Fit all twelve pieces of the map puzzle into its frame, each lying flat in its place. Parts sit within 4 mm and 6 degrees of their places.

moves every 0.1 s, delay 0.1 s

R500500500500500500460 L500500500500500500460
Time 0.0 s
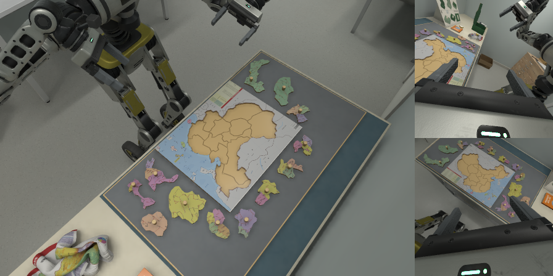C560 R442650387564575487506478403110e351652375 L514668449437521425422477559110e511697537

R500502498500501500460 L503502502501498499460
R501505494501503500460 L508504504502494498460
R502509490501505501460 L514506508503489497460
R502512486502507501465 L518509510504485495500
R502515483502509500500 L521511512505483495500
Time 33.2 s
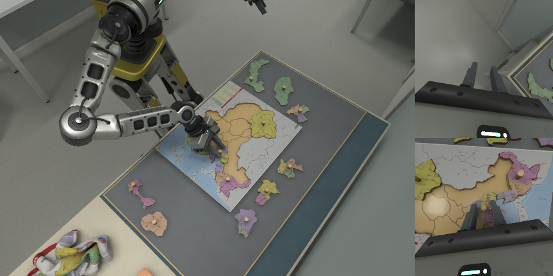C560 R510722363556581480467499406029e416655348 L560701526557582497494500400030e491690579

R500496499
R500487498500500501500
R505480493500499501500
R516480482500495501500
R527486471500492501500
R533494466501490501500
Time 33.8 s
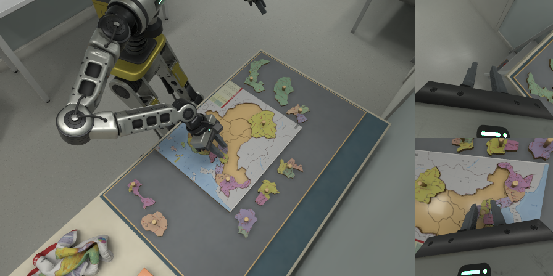C560 R514715358555581482471499404029e418654347 L560701526557582497494500400030e491690579

R534499464501489501500
R533501463500489501500
R533501464500489501500
R532501466500490501500
R528501469500491501500
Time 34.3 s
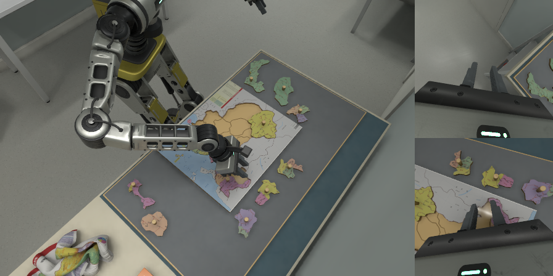C560 R532715339556583494490500401029e432658347 L560701526557582497494500400030e491690579

R522501476499493501500
R515501483499495500500
hold
R501500497
hold
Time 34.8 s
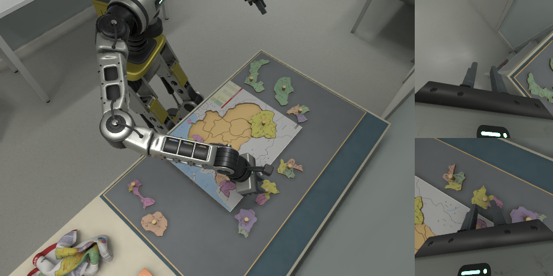C560 R540715330556583500499500400029e441660349 L560701526557582497494500400030e491690579

hold
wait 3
R501501500
hold
R500500500
hold
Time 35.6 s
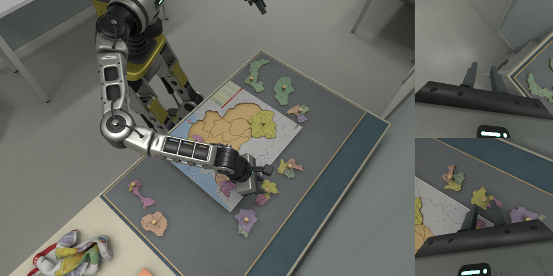C560 R540715329556583499499500400029e441660349 L560701526557582497494500400030e491690579

R500500500
R506509499
R513519499
R515523500
R513519500
R508511499500500500500
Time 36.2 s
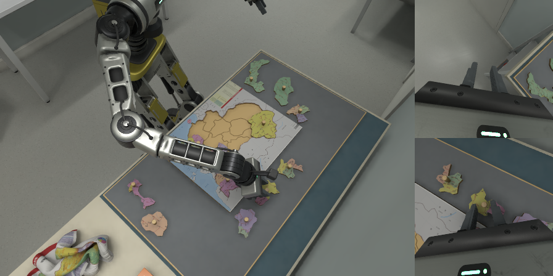C560 R546723329555583499499500400029e448664351 L560701526557582497494500400030e491690579

R503505499
hold
R500500500500500500470
hold
hold
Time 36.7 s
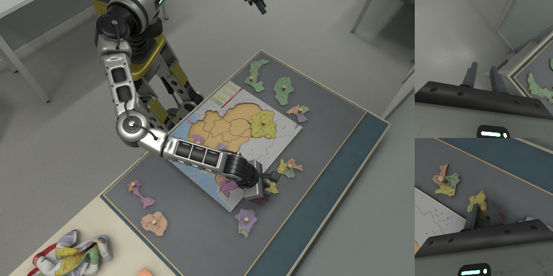C560 R547725329555583499499500400012e449665352 L560701526557582497494500400030e491690579

hold
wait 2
R500488500
R501477502e497488496
R507473513500497501500e503485497
R511478527500493501500e506489499
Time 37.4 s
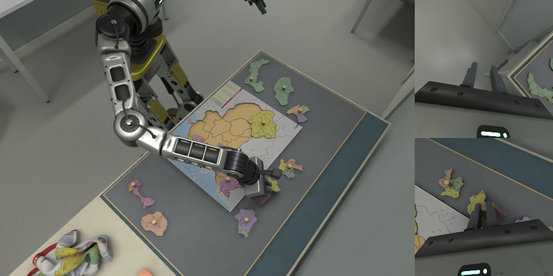C560 R548717331555583500501500400012e449661351 L560701526557582497494500400030e491690579

R504487539500491500500e496496498
R492495546500492500500
R481500546500493500500
R475501545500494500500
R471501542501495500500
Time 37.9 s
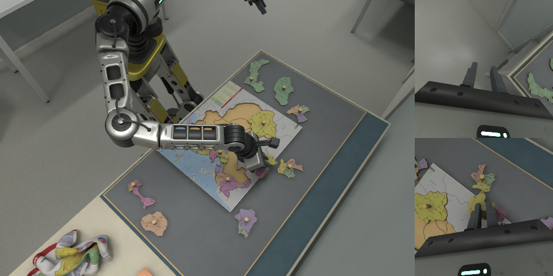C560 R543714354555584507514499401012e442659349 L560701526557582497494500400030e491690579

R468500541501496500500
R467501540500496500500
R466501539500496500500
R466501538501497501500
R465500538501497501500
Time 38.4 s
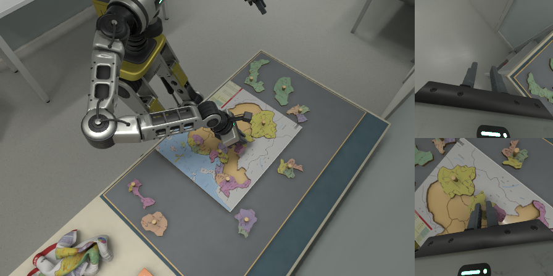C560 R525714375554583511521500402012e428657347 L560701526557582497494500400030e491690579

R465500538500497500500
R465501538500497500500
R465502537500497500500
R467505535500497500500
R474510527
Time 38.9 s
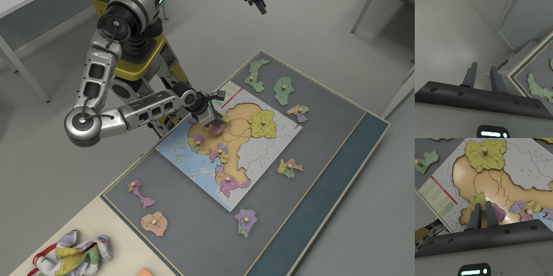C560 R508714393554583513525499403012e420655347 L560701526557582497494500400030e491690579

R483516518501498501500
R491516509
R497512503
R500506500
hold
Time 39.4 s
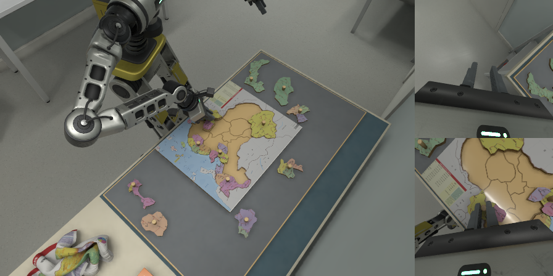C560 R502721400553584515527500404012e418657348 L560701526557582497494500400030e491690579

hold
R500501500
R500502500
R500503500
R500504500
R500505501
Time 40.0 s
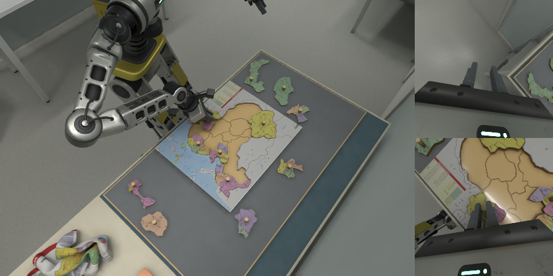C560 R502722400553584515528500404012e419658348 L560701526557582497494500400030e491690579

R500505501
hold
R500502500
hold
hold
R500500500
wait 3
R500500500500500500518
hold
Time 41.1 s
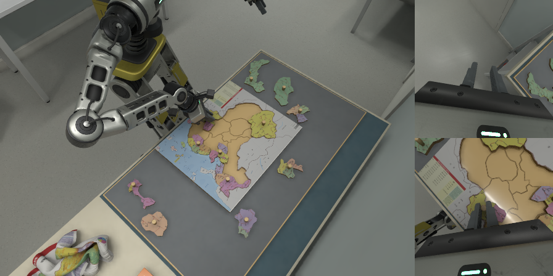C560 R502723400553584515527500404012e419659348 L560701526557582497494500400030e491690579

hold
hold
R501497500
R502488500
R509480500500499500500
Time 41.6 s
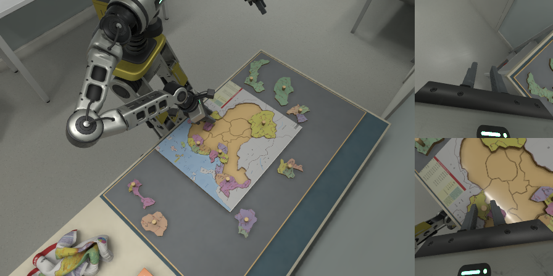C560 R502721400553584515527500404030e419658348 L560701526557582497494500400030e491690579

R525481499500498500500
R541486498500498500500
R548492498500498500500
R550496498500497499500
R550498499500497499500
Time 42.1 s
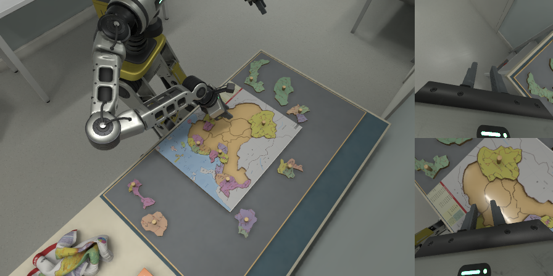C560 R523714399552583517531500405030e435663349 L560701526557582497494500400030e491690579

R550499500500498499500e542507509
R550500503500498499500
R549500505500497499500
R548501509500497499500
R547500514500496499500
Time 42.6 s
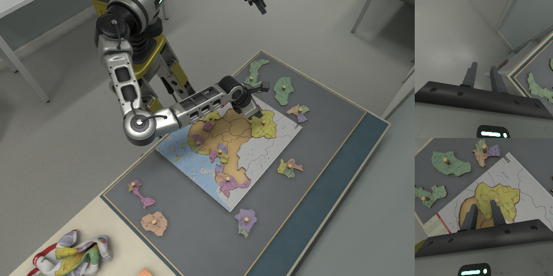C560 R549715401552583520536500407030e457667355 L560701526557582497494500400030e491690579

R544501522500496498500
R539501529500496498500
R530501538500496498500
R520501544501495499500
R511501546501496499500
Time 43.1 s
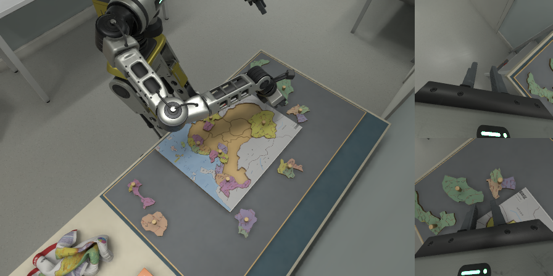C560 R567715418552582526544500410030e476669369 L560701526557582497494500400030e491690579

R505501542500497499500
R502500534500497499500
R501500523500498499500
R500500510
hold
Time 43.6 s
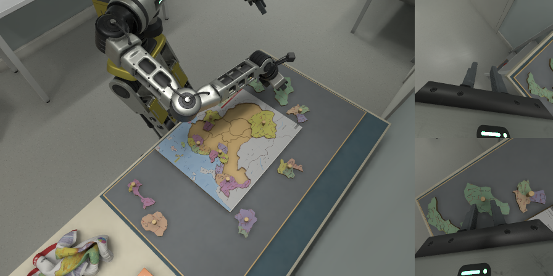C560 R569715434552581528548500412030e482671376 L560701526557582497494500400030e491690579

hold
hold
R507511503
R514520507
R515523508
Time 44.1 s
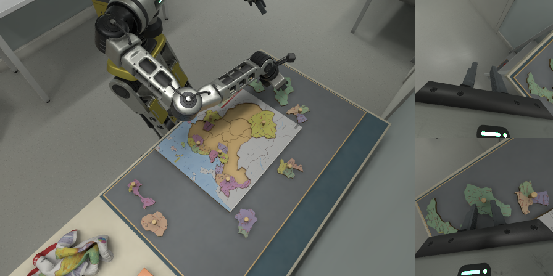C560 R572720435552581528548500412030e484672379 L560701526557582497494500400030e490690579

R512518506
R506510503
R502503501
hold
R500500500500500500470
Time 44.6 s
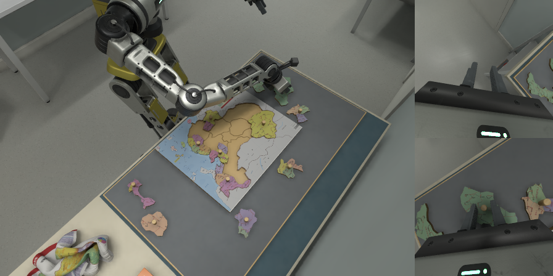C560 R575725436552581528548500412030e486674383 L560701526557582497494500400030e491690579

hold
hold
hold
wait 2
R500489500
R498478498500502500500e502487493
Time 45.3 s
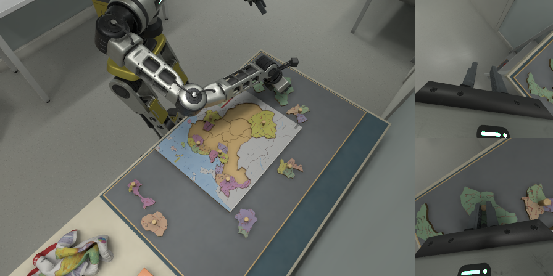C560 R575723437552581528548500412012e486674383 L560701526557582497494500400030e490690579

R490474492500507500500
R480478486500513500500
R476486483500517500500
R475494482500518500500
R474499482500518501500
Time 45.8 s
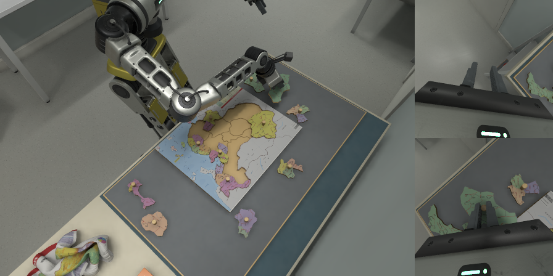C560 R567714431556581517529500404012e482670375 L560701526557582497494500400030e490690579

R473500482500518501500
R473500482500519500500
R473501482500519500500
R473500482500518500500
R473500482500518500500
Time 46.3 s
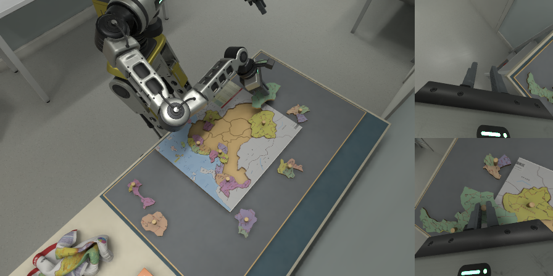C560 R551713420558581495492500400012e473673368 L560701526557582497494500400030e490690579

R473500481500518500500
R473501482500518501500
R473502482500518500500
R473504483500518500500
R479510486500514500500
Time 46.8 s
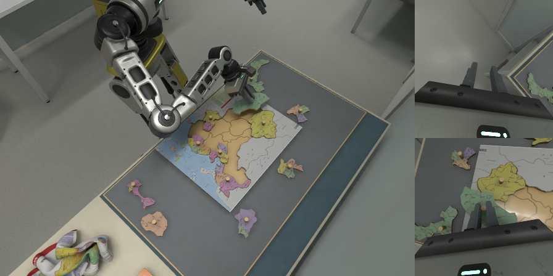C560 R536714410554581477460500408012e466676364 L560701526557582497494500400030e490690579

R486516491500509501500
R493517496500505501500
R498512499
R500506500
R500503500
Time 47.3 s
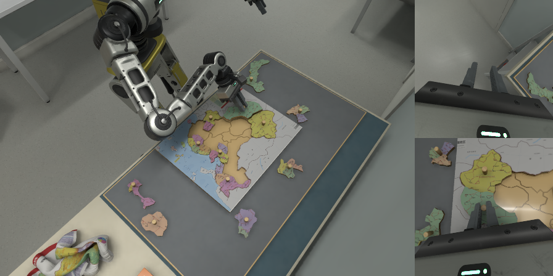C560 R532721408551581472452500412012e463679365 L560701526557582497494500400030e490690579

R500501500
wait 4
R500499501
hold
hold
hold
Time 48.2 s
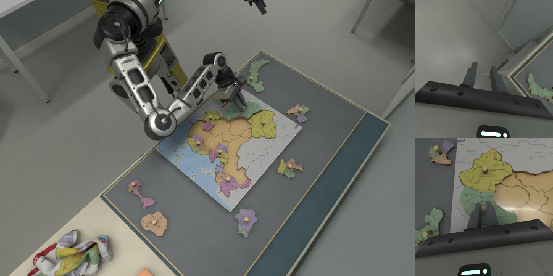C560 R532721408551581472452500412012e463680365 L560701526557582497494500400030e490690579

R501501500
R501502499
R500503499
R499503500
R500504501500501500500
R501505501
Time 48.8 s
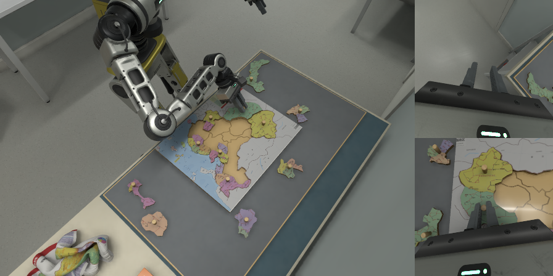C560 R532722408551581472452500413012e463680365 L560701526557582497494500400030e490690579

R501504501
hold
hold
R500501500500500500518
hold
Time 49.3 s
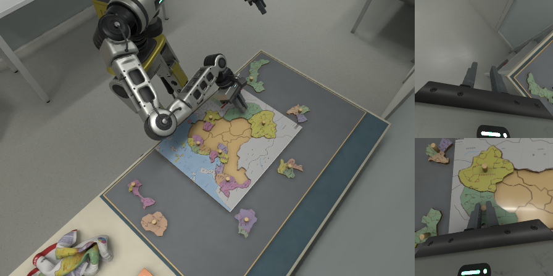C560 R533723408551581471451500413026e463681365 L560701526557582497494500400030e490690579

hold
hold
R500493501
R500481503e507491499
R502476515500498500500e516489504
